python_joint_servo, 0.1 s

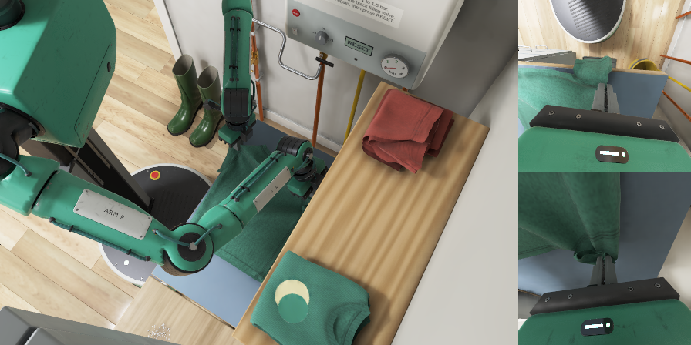R joints 61 10 -90 70 40 -77 95, 672 -25 964, 36 -18 -92, 43 90 0, 3. L joints 53 36 -92 111 57 -75 51, 412 98 960, -6 -10 -99, 45 89 -11, 3. Torso joints 888. Base. Camera 671 -475 2142, -14 38 -91, 98 21 -6
right.servo_j([1.065, 0.176, -1.576, 1.229, 0.695, -1.340, 1.661])
right.gripper.move(0.003)
left.servo_j([0.921, 0.631, -1.600, 1.945, 1.002, -1.312, 0.892])
left.gripper.move(0.003)
torso.move(0.888)
base.move(0.000, 0.000, 0.000)

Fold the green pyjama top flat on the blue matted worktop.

right.servo_j([1.053, 0.167, -1.570, 1.193, 0.706, -1.317, 1.638])
right.gripper.move(0.000)
left.servo_j([0.909, 0.638, -1.600, 1.918, 1.002, -1.281, 0.858])
left.gripper.move(0.002)
